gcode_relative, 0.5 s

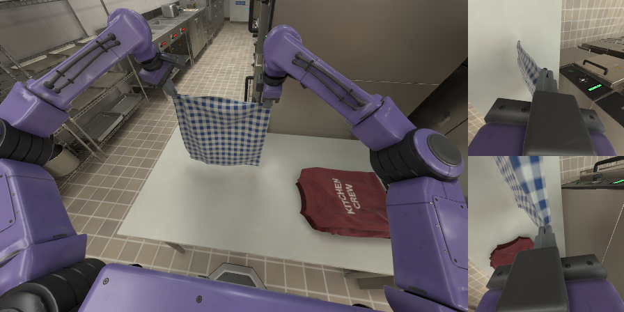R 634 -37 388, 41 0 -91, 91 1 41, 2. L 630 307 409, 42 0 -91, 88 -23 40, 2. Base. Head 8 50. Camera 127 11 690, 64 9 -77, 14 -99 0

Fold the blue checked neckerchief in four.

T1 G91 G1 X6.3 Y0.5 Z5.5 A0.3 B-0.5 C0.0 S5.0
T2 G91 G1 X7.4 Y0.4 Z6.0 A-0.1 B-0.5 C0.0 S0.0
